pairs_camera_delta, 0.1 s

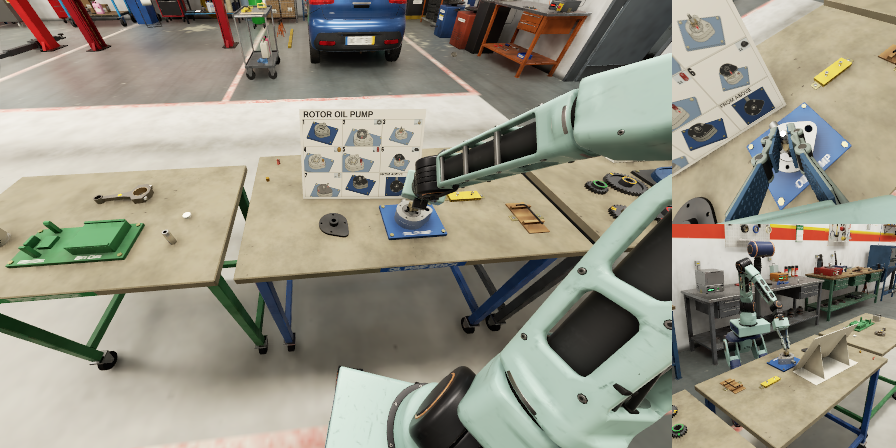R 246 -83 727, 22 2 98, 94 26 -22, 13. Base. Head 12 48. Camera 600, 0 -67 -74

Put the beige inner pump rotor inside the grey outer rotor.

position x=+0 y=+4 z=+3 rotation rx=-0.5 ry=-0.9 rz=-1.0 grip=-6 | head pan=-0.2 tilt=-0.1
